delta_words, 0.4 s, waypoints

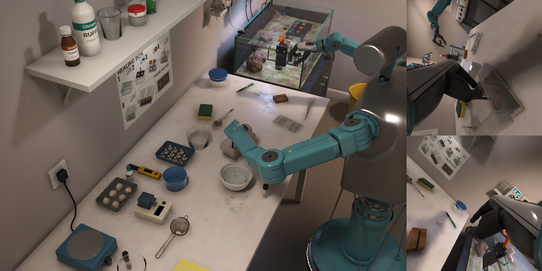R 437 1091 1918, -43 89 14, -84 -46 28, 4, tips 15 33 124, 16 61 125, 7 43 74. L 138 1220 1457, -25 89 38, -67 12 -73, 0, tips 15 -35 125, 16 -52 126, 7 -44 63. Base. Camera 1288, -1 63 77, 100 2 0

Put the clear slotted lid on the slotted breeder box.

R right 0 open 1t500500500i500500500m500500499 L right 0 open 6t500502499i498489500m500501509 B500500500
